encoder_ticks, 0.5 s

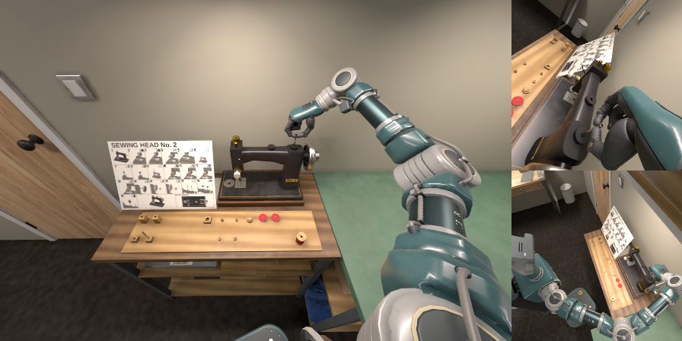R joints 78 62 -59 67 114 -84 -61, 587 -361 303, 6 9 -99, 43 90 11, 0, tips 17 37 106, 19 53 109, 7 45 63, -10 43 56, -22 42 51. Torso joints 729. Base. Head -21 44. Camera 132 -36 655, 67 -25 -69, -35 -94 0
2940,2758,1372,2805,3346,1088,1359,0,17,37,106,19,53,109,7,45,63,-10,43,56,-22,42,51,729,0,0,2048,1813,2545

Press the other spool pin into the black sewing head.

2942,2755,1371,2800,3345,1085,1359,8,17,30,106,18,63,108,7,44,69,-10,42,58,-22,42,54,729,0,0,2048,1813,2545
